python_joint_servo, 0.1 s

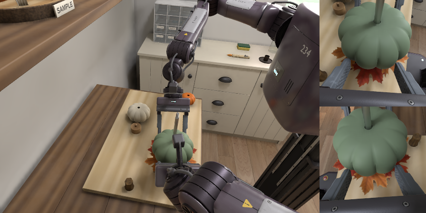R joints 97 35 -117 109 -26 15 -109, 426 51 148, -7 69 -72, 100 10 -1, 74. L joints 105 78 -124 119 -39 24 -129, 413 178 150, 8 -69 -72, -99 -11 0, 75. Torso joints 766. Camera 445 497 649, 5 -75 -66, -99 -11 5
right.servo_j([1.695, 0.618, -2.037, 1.898, -0.449, 0.267, -1.897])
right.gripper.move(0.074)
left.servo_j([1.838, 1.360, -2.169, 2.076, -0.673, 0.416, -2.254])
left.gripper.move(0.075)
torso.move(0.766)

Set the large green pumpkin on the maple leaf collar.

right.servo_j([1.679, 0.612, -2.037, 1.894, -0.429, 0.262, -1.911])
right.gripper.move(0.110)
left.servo_j([1.818, 1.349, -2.173, 2.068, -0.643, 0.425, -2.262])
left.gripper.move(0.110)
